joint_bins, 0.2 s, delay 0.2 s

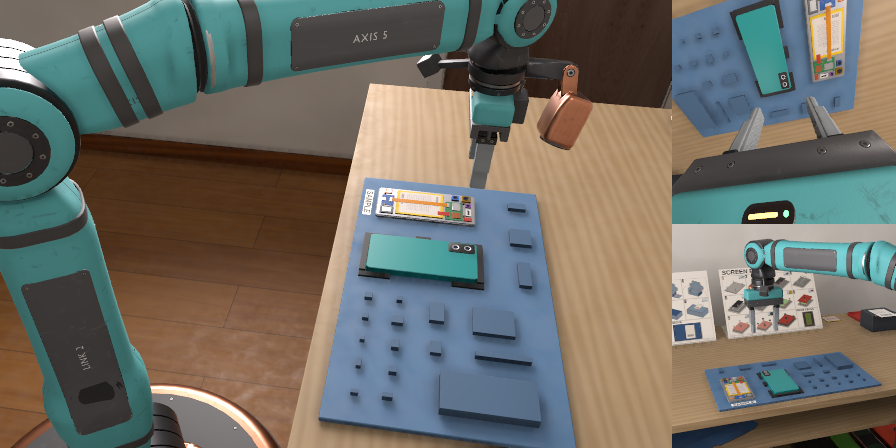R joints -30 -6 97 0 89 32, 520 268 175, 0 0 -100, 3 100 0, 60. Camera 400 -477 666, -8 77 -64, 99 11 2

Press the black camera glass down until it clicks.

done
